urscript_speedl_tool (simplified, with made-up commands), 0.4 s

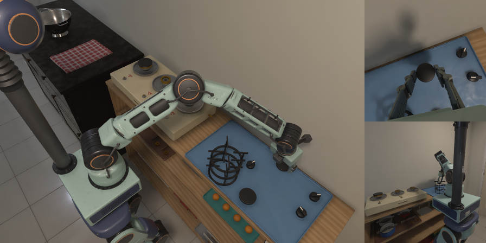R 425 878 534, 31 93 21, 59 -1 -81, 56. Base. Camera 980, 1 76 65, 100 -1 0

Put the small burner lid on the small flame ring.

speedl(in_tool([-0.012, -0.225, -0.066, 0.02, 0.00, -0.02]), a=5)
rq_move(168)
set_base([0.000, 0.000, 0.000])
